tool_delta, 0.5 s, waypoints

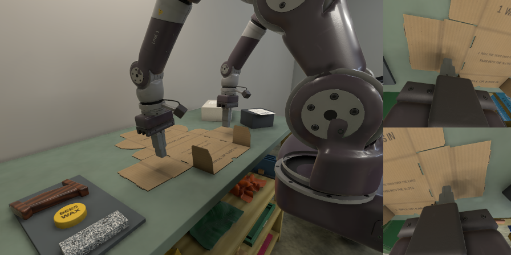R 141 233 792, -7 99 -8, 65 11 76, 0. L -95 232 517, 7 99 9, 65 -11 76, 0. Base. Camera 285, -1 30 96, 100 2 0

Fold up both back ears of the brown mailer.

R608533523488501500500 L608464524512500500500
